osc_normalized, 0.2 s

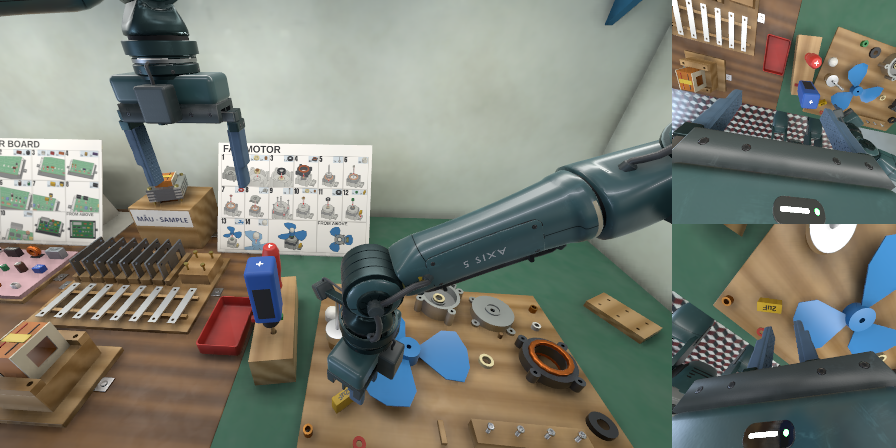R 343 -25 74, 1 -2 -100, 85 -52 2, 28. L 459 205 346, 0 0 -100, 0 -100 0, 110. Base. Camera 118 4 495, 84 4 -54, 5 -100 0

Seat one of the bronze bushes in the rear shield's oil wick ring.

[-0.113, 0.259, -0.011, -0.004, -0.003, 0.100, 0.49, 0.000, 0.000, 0.000, 0.000, 0.000, 0.000, -1.00, 0.000, 0.000, 0.000]
